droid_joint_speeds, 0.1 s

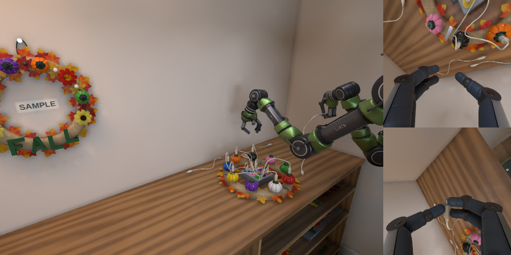R joints -30 13 144 -59 -101 -168, 464 -184 311, 32 -36 -88, -79 40 -46, 4, tips 0 -12 128, 12 9 129, -12 10 130. L joints -2 37 92 -10 -102 -121, 691 159 221, 8 -42 -90, 59 75 -29, 30, tips 0 24 146, 12 -23 147, -12 -23 147. Torso joints 612. Base. Camera -89 1071 630, 81 -50 -31, -53 -85 -3

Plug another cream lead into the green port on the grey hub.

[-0.40, 0.15, -0.01, -0.81, 0.37, 0.02, 1.00, 0.000, 0.000, 0.000, 0.000, 0.000, 0.000, 0.000, -0.011, -0.005, 0.18, -0.12, 0.14, 0.48, 0.11, 0.41, 0.76, 0.000, 0.000, 0.000, 0.000, 0.000, 0.000, 0.000, 0.000, 0.000, 0.000, 0.000, 0.000, 0.00]
